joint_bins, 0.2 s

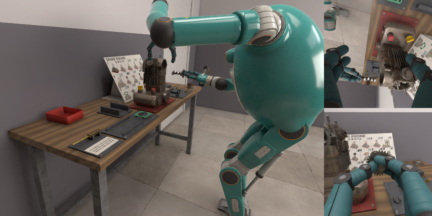R joints 15 30 -47 125 99 66 -7, 439 -162 864, 98 -15 14, -15 -99 1, 0, tips 0 -8 144, 12 1 143, -12 14 147. L joints 87 56 -40 107 91 -99 -102, 487 114 973, 4 -25 -97, 99 17 0, 103, tips 0 61 146, 12 -60 147, -12 -60 147. Torso joints 420. Base. Camera 60 1031 1063, 39 -86 -33, -91 -42 4

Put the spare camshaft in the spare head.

132 108 116 133 122 136 103 0 128 128 128 128 129 129 128 128 127 128 128 128 128 128 128 128 209 128 128 128 128 128 128 128 128 128 128 128 128 128
